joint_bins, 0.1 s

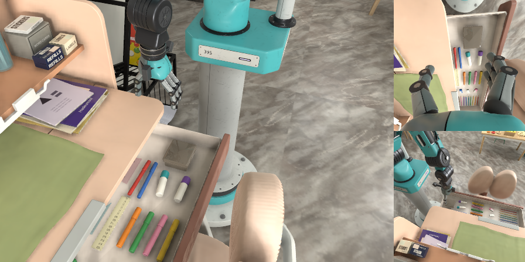R joints 11 36 127 0 18 -101, 395 -76 240, 0 0 -100, 0 100 0, 92, tips 0 -54 123, 19 53 123, 0 53 123, -19 53 123. Camera 1006 233 782, -68 -22 -70, -32 95 2

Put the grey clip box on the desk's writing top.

122 138 130 128 116 134 227 128 128 128 128 128 128 128 128 128 128 128 128
